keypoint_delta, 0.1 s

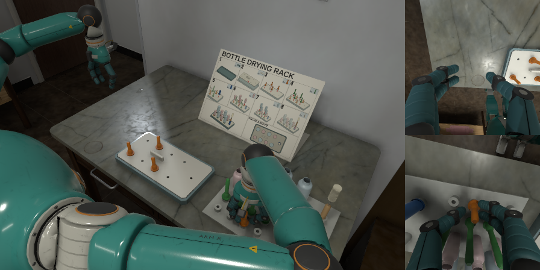R 130 695 448, 0 100 0, -92 0 39, 22, tips 0 -21 145, 12 18 147, -12 19 146. L -350 545 915, -1 100 1, 81 1 -59, 49, tips 0 33 145, 12 -33 146, -12 -33 147. Base. Camera 1508, 1 66 75, 100 -1 0

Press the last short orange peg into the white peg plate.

R500511500493500504507500498t500504500i500495500m500495500 L500500500504501497497501503t500500500i500500500m500500500 B500500500
